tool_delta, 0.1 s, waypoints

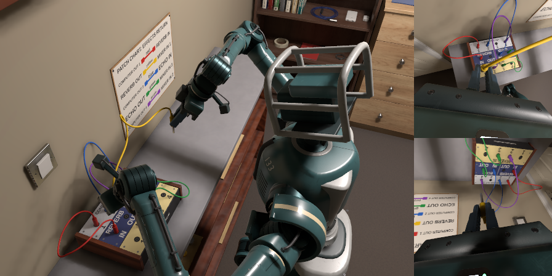R -97 710 818, -57 82 2, -4 0 -100, 13. L -222 736 560, -39 81 43, 73 0 68, 13. Base. Camera 1078, 0 69 72, 100 1 0

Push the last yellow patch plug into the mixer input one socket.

R500500501500500500488 L500500500500499500488 B503580598
